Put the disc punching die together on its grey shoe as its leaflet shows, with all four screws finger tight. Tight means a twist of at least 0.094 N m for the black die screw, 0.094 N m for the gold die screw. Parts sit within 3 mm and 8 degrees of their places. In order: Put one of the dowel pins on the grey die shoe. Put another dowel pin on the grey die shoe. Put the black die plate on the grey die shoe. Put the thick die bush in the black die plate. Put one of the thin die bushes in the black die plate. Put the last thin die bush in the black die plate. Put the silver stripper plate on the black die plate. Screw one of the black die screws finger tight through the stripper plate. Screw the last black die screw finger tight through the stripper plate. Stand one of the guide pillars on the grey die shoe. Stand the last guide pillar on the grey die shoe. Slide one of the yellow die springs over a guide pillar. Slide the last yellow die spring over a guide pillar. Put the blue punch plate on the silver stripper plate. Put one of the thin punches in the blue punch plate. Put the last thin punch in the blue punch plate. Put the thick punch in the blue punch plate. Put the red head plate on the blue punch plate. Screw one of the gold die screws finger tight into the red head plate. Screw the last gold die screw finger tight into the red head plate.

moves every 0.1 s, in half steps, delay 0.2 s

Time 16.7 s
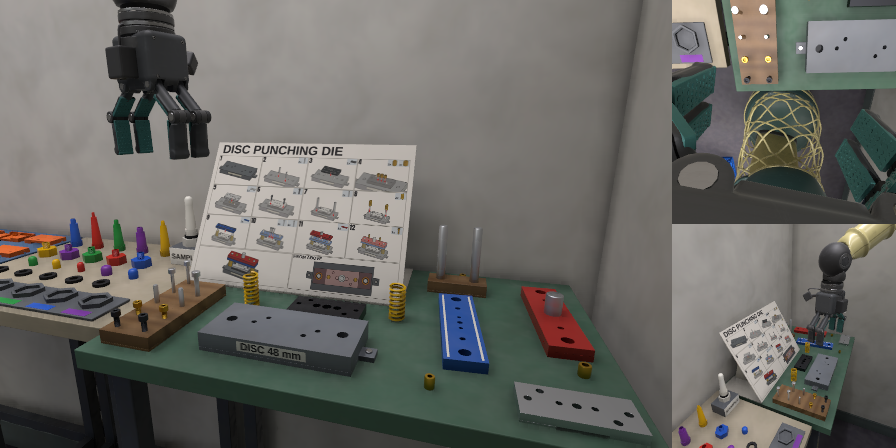C514 R443512392500600500581500441112e494399298

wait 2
R502500500 B500500502
R504500498 B500500504
R504500498500502500500 B499500505
R506500499 B499500507
R510498499500502500500 B499500509
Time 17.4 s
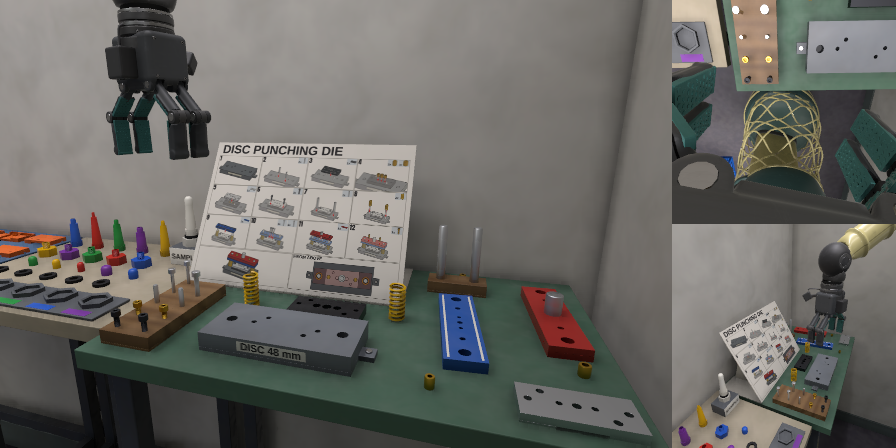C514 R443512392500600500581500442112e494399299

R514500500500502500500 B498500510
R516500498500504500500 B498500512
R519500496500504500500 B498500513
R521500496500504500500 B498500515
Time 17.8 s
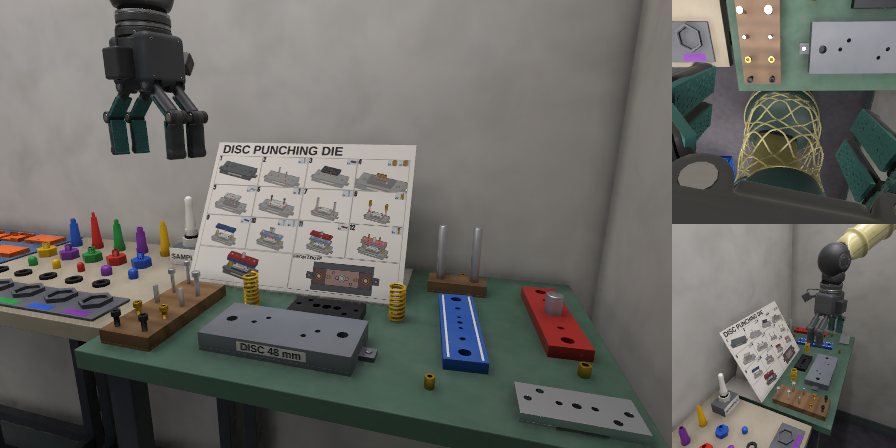C514 R442512393500600500582500442112e494399299

R525500497500504500500 B498500516
R527498495500506498500 B498500517
R529498493500508498500 B498500518
R533500494500508500500e520502486 B497500520
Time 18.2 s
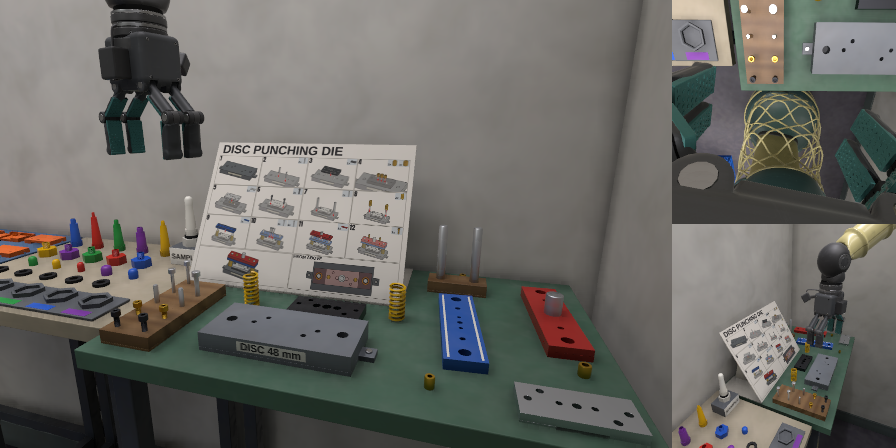C514 R440512393500600500583500443112e494399301

R535500494500506500500e526504487 B497500521
R537500492500506500500 B497500522
R537500492500508500500 B497500522
R539500492500508500500 B497500523
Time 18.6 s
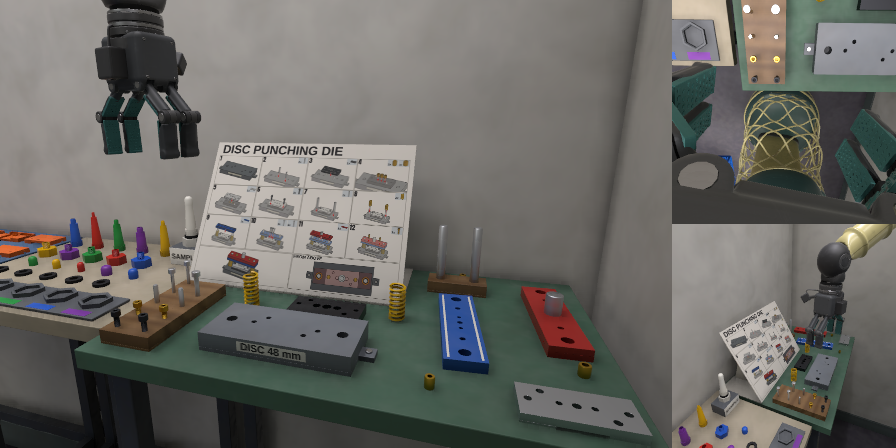C514 R439512394500600500583500444112e495399303

R543498493500508500500 B497500524
R545500493500510498500 B497500524
R543500491500510498500e520500480 B497500524
R543500491498510500500 B497500525
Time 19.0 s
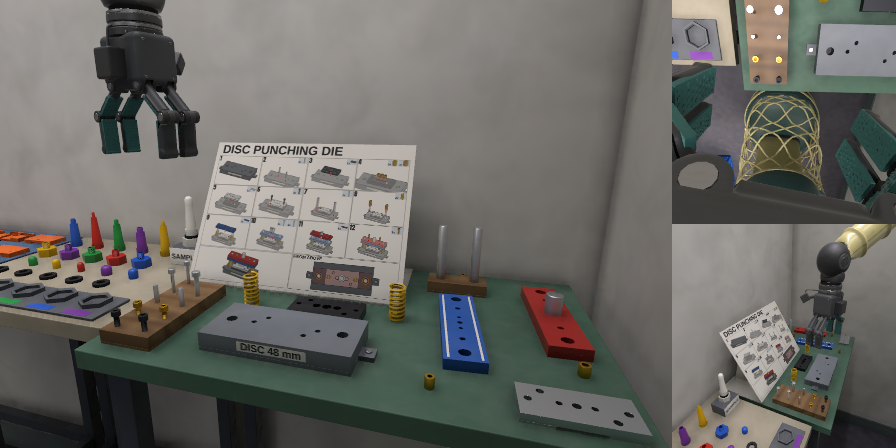C514 R439512394499600500583501445112e496399304

R545500491498510500500 B496500525
R547500491500510498500 B496500524
R545498489500510498500 B497500524
R545498489500510500500e527502475 B497500524
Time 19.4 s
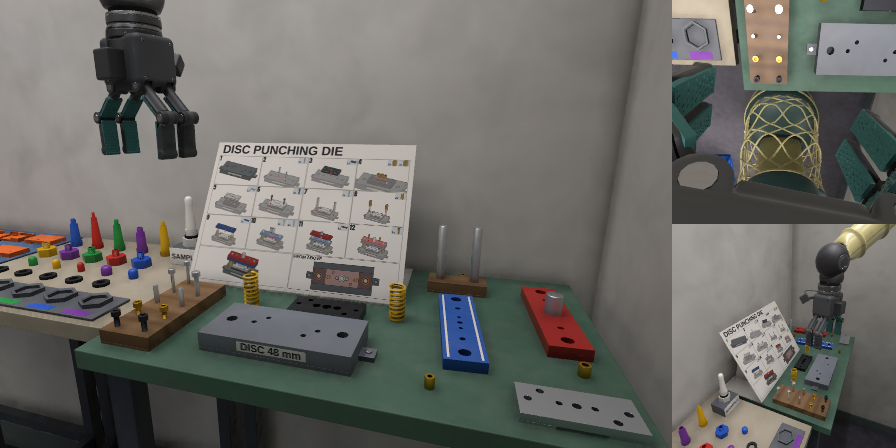C514 R438512394500600500583500444112e497399306

R545500493500508500500e529504477 B497500524
R545500491500508500500e525502477 B497500523
R543500491500510498500e521500476 B497500522
R543498491500510498500 B497500522
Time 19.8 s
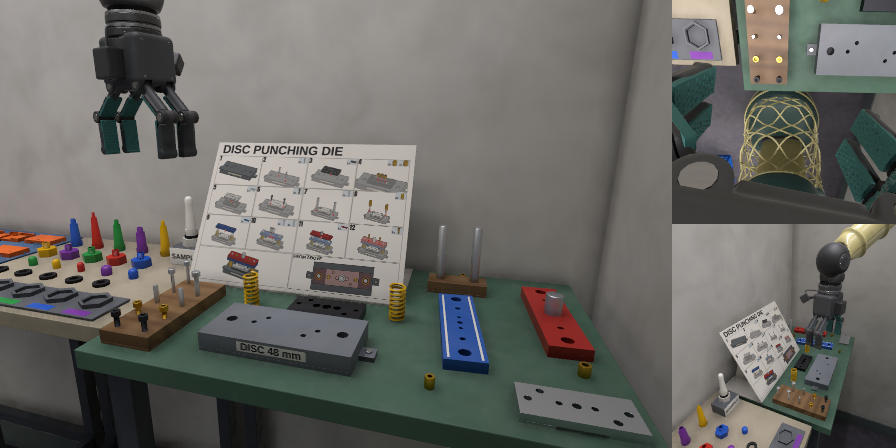C514 R438512394500600500583500445112e499399307

R541500490500508500500 B497500521
R539500490500508500500 B497500520
R539500490500508500500 B498500519
R537498492500508498500 B498500517
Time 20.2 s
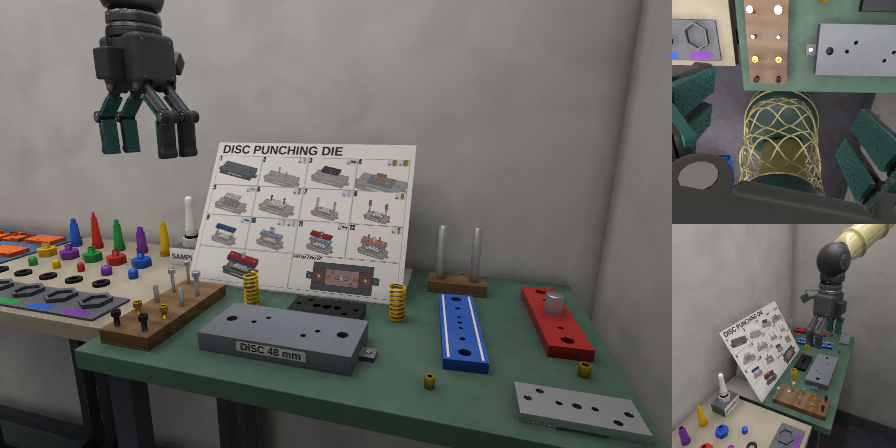C514 R438512394499600500583501444112e501399307

R537500494500508498500e520502480 B498500516
R533498492500508500500 B498500515
R531500493498506500500 B498500513
R527500493498506500500 B498500512
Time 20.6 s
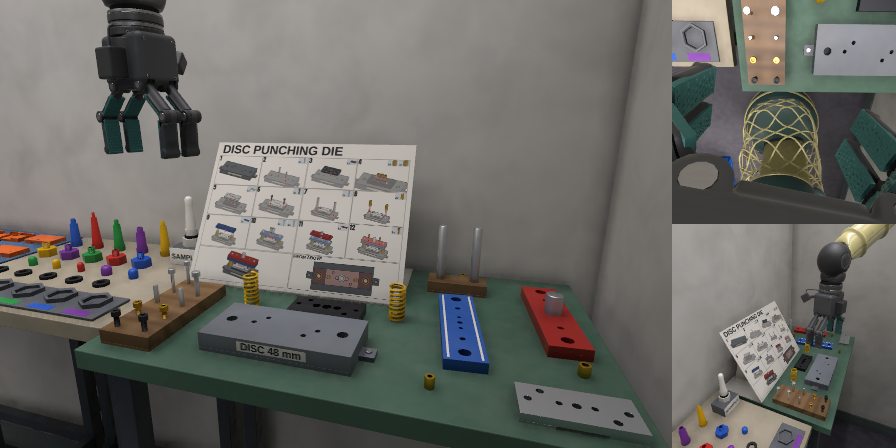C514 R439512394500600501583500444112e502399307

R523500492500506500500 B498500511
R521498494 B499500509
R521498494500504498500 B499500507
R517500496500504498500 B499500505
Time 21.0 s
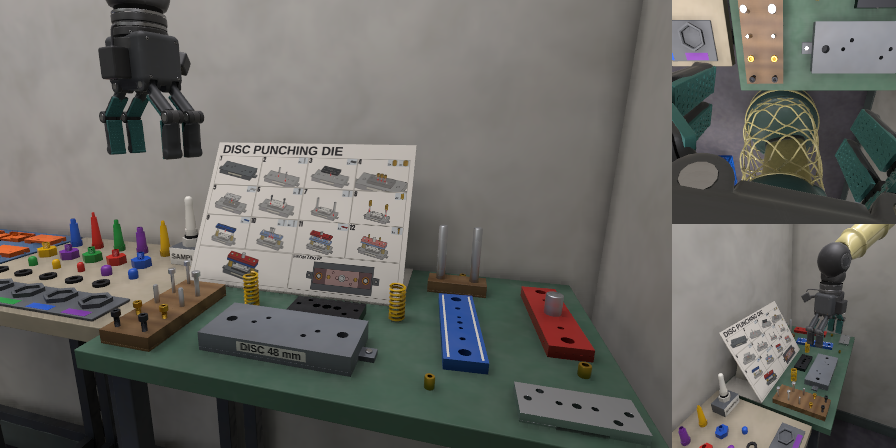C514 R440512393499600500582500443112e504400307

R513500495 B500500504
R510500497500502500500
R508500499
R506500497500502500500
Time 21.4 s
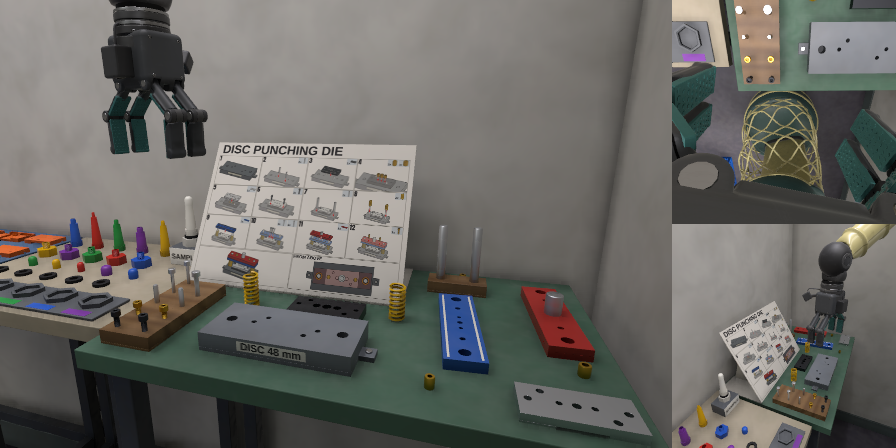C514 R442512393500600500582500442112e505400306

hold
hold
R500500500
hold
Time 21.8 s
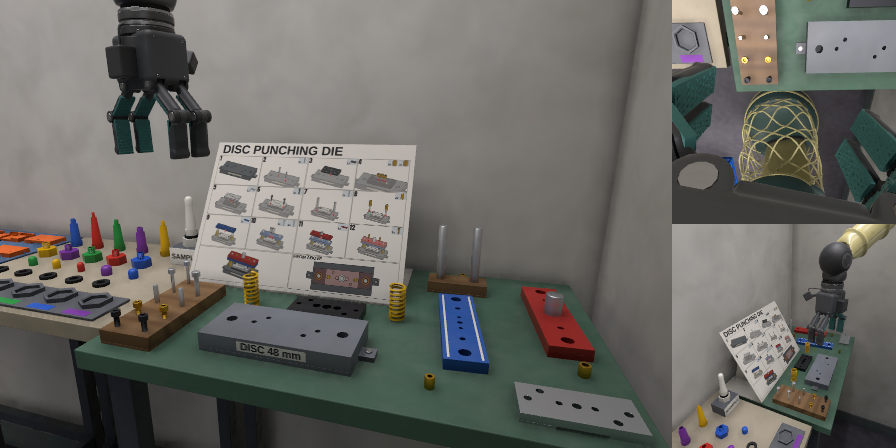C514 R443512392500600500581500441112e505400305

hold
hold
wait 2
R500502502500496500500
R498506504500492500500
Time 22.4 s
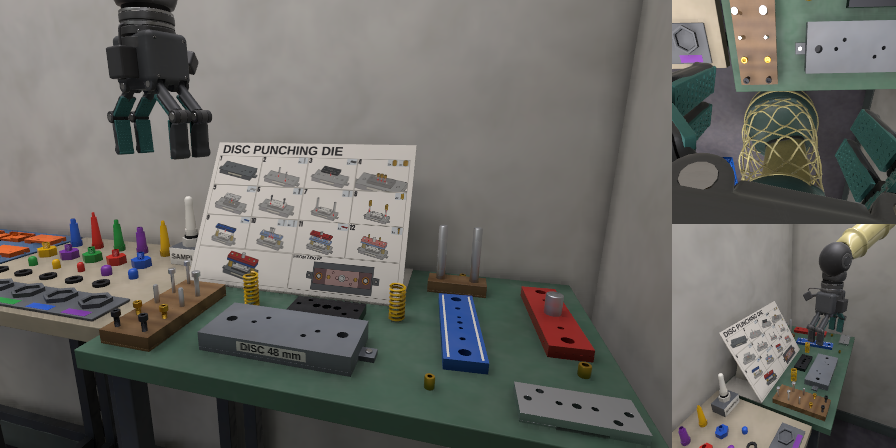C514 R443512392500600500581500441112e505400305

R497510506500486500500e495500510
R497514508500480500500e491500513
R497518512500474498500e494504519
R496524514500468498500e493506523
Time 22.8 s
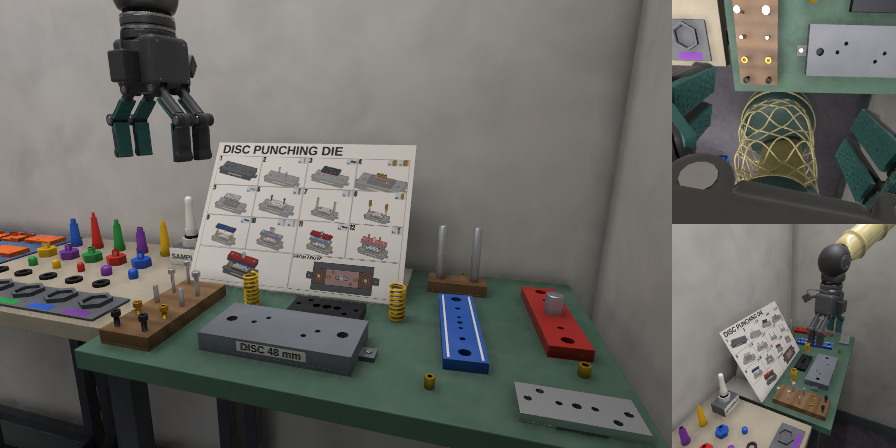C514 R443514393500600500585500448112e505400307

R496528516500464500500e493506525
R494530515500460500500e493506529
R494532517500454500500e491508531
R494536519500450500500e490510533
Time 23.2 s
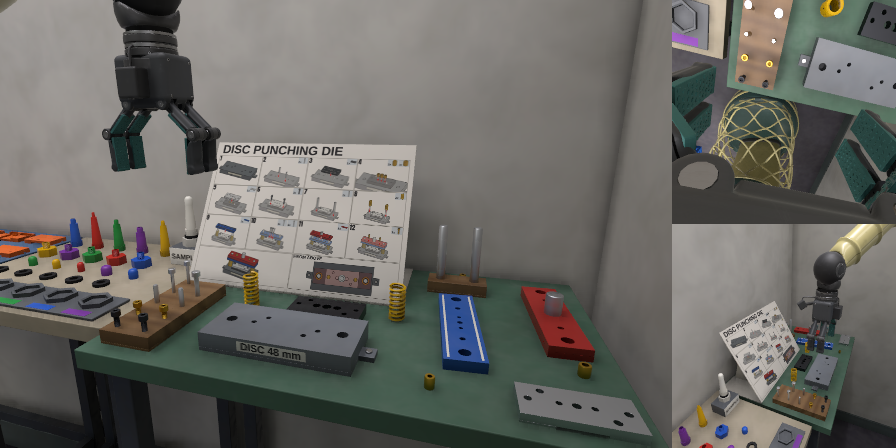C514 R442519396500600500596500471112e503402313

R494540519500448500500e490512535
R492540517500446498500e490512537
R492542517500446498500e490512539
R492544519502444500500e488512539
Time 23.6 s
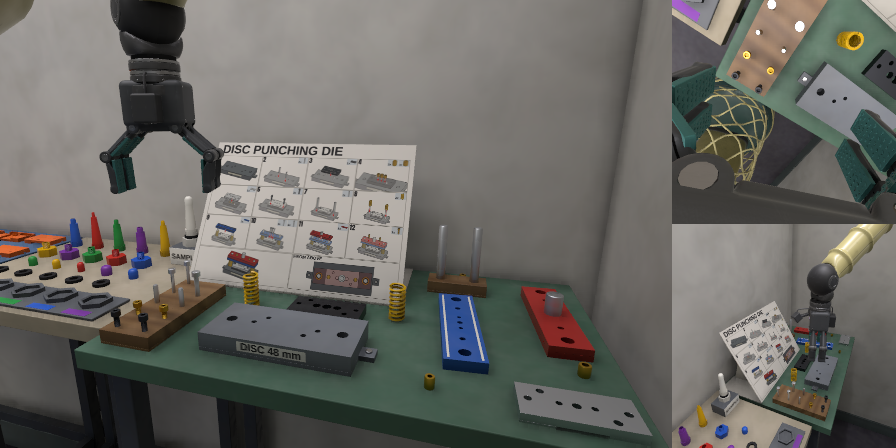C514 R441526400501600500600499504112e502404319

R490544517500444500500e488514537
R490542515500444500500e490516537
R491542513500446500500e490516535
R491542511500448502500e490516533
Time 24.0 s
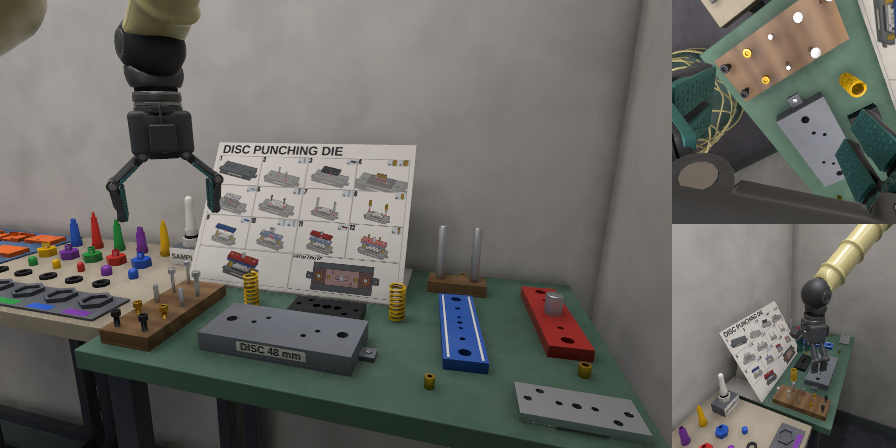C514 R440536404501600500589499545112e499407328

R491540511500450500500e491516531
R493536509500456500500e491514529
R493532507500460502500e491512525
R493528507500464502500e494512521
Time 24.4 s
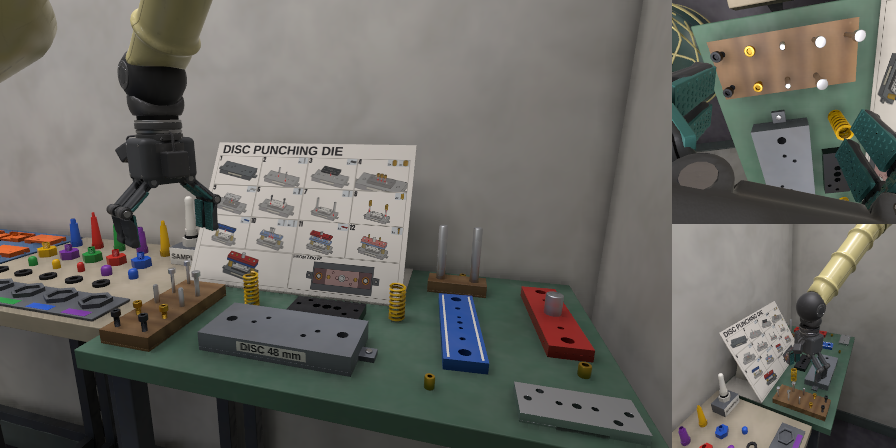C514 R438545406501600500565500576112e497411336

R493524505502468500500e494512519
R494520503502474500500e494510515
R496516502500480500500e495508513
R498510502500488500500e497506510
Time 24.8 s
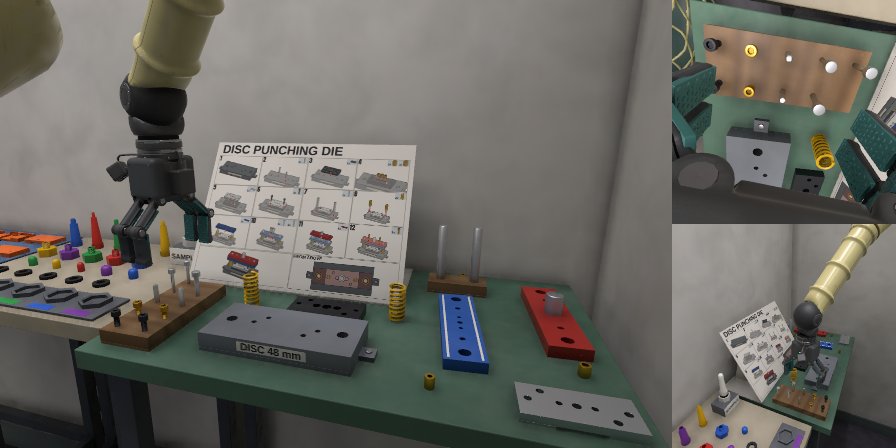C514 R437551408500600500541500591112e496413341

R498506502500494500500e498502504
Re498500502
hold
hold
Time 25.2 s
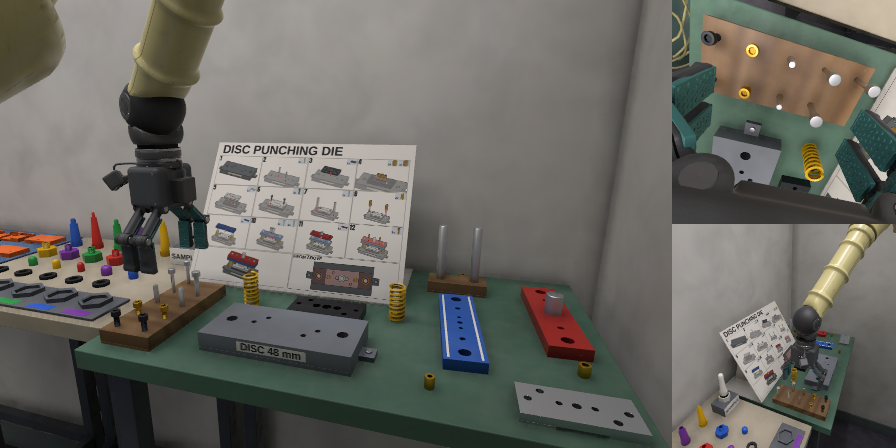C514 R436554408500600500531500595112e495415343

hold
R500506500500498500460
R500510500500498500460
R500514500500500500460
R498514500500500500460
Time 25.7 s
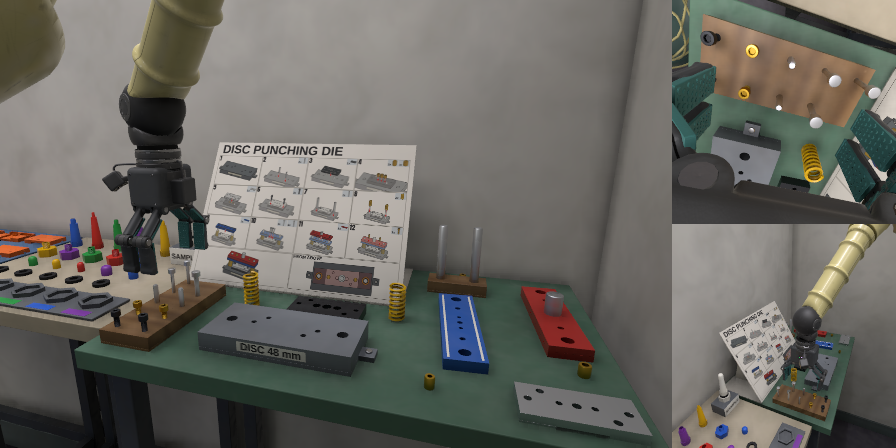C514 R436554408500600500531500595110e495415343

R498510500500500500460
R500506500500500500469
hold
hold
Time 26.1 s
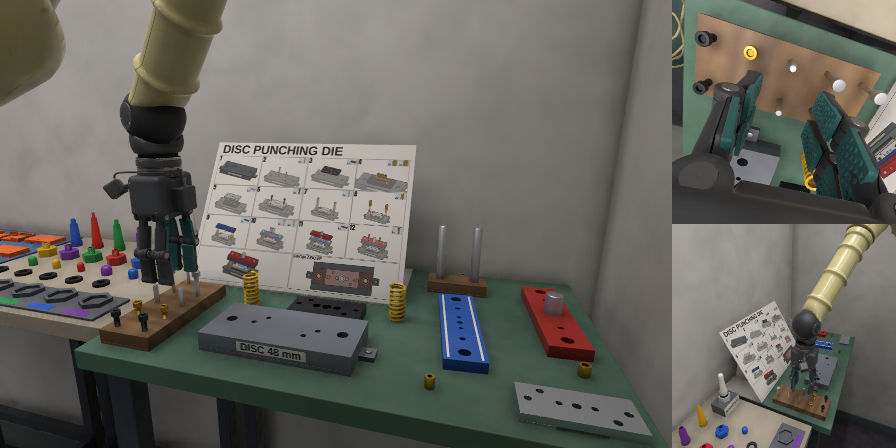C514 R436557408500600500531500595037e494416345

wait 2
R498508498
R498516496500500502500
R498528498
R500534500
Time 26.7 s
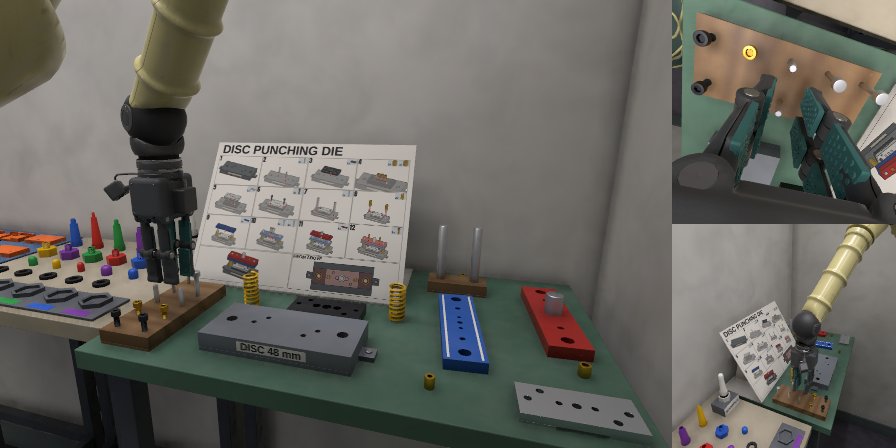C514 R436558408500600500531500595026e494416345

R498532500
R498522498
R500512498
R500508500
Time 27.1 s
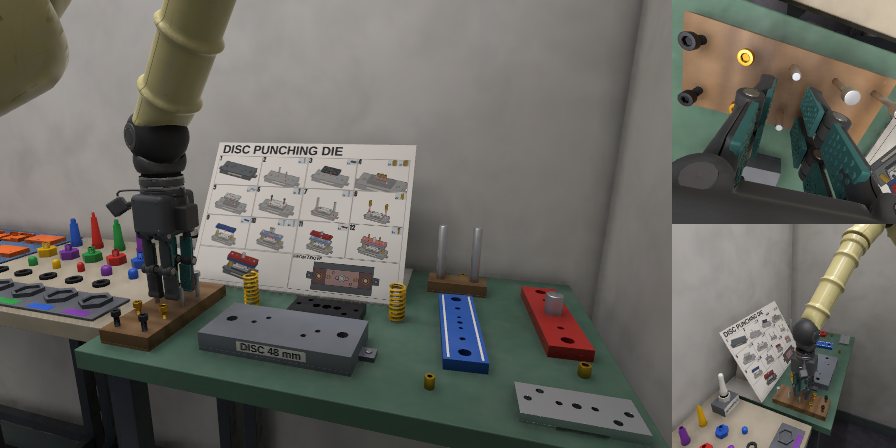C514 R436565408499600499531501595026e492418349

R500504500
hold
hold
hold
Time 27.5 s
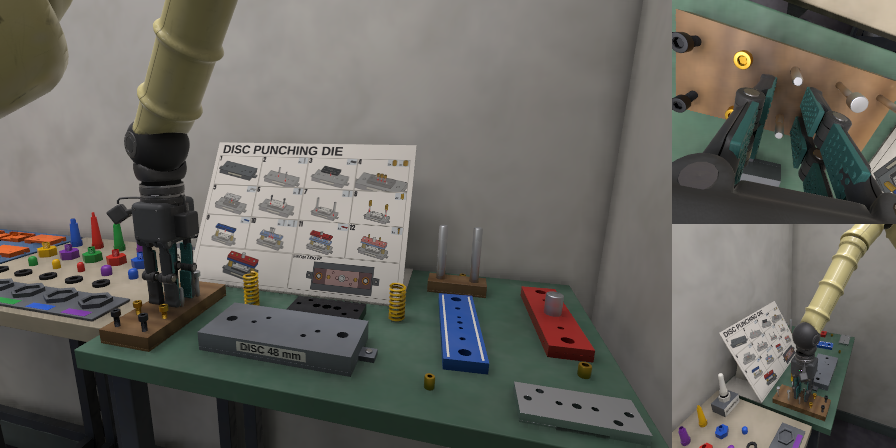C514 R436567408499600500531501595026e491419350

R500500500500500500474
hold
hold
hold
hold
